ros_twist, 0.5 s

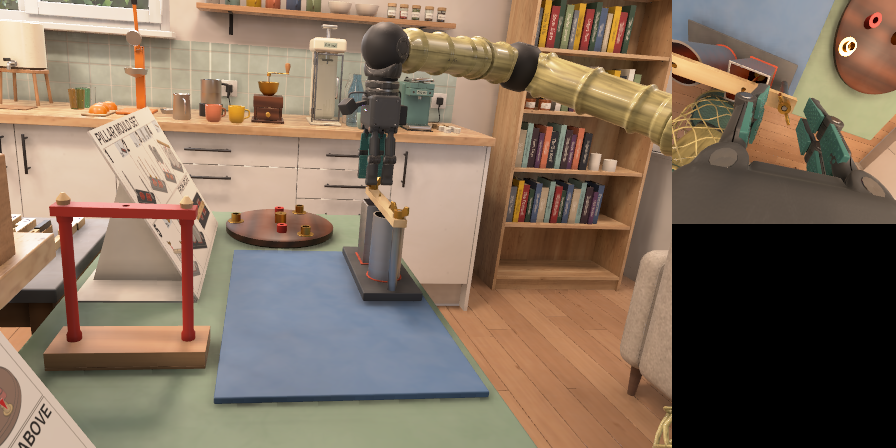R 758 -173 183, -1 0 -100, 35 -94 0, 48. Camera 692 850 378, 13 -95 -28, -99 -15 7

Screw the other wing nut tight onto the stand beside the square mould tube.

twist: {linear: {x: -0.001, y: 0.000, z: -0.001}, angular: {x: 0.00, y: 0.00, z: 0.00}}
gripper: {position: 0.009}
